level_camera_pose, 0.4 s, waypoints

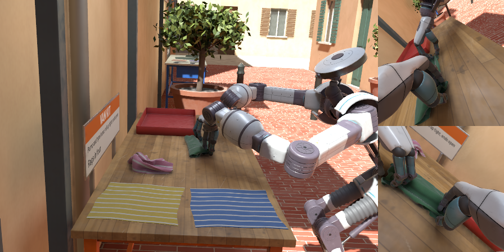R 108 586 1980, -10 99 -2, -97 -10 -21, 18, tips 22 39 153, 30 77 154, 5 79 154. L 128 588 1781, -1 100 3, 17 3 -99, 36, tips 21 -30 153, 30 -86 154, 6 -87 155. Base. Camera 1459, 1 26 97, 100 -4 0
R527646745490599498403490479018t500500500i500500500m500500500 L532647695499600503517503401036t500500500i500500500m500500500 B500500500

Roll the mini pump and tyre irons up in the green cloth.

R527646745490599498403490479008t500508498i500494499m500497499 L532647695499600503517503401016t501486497i500509498m500505498
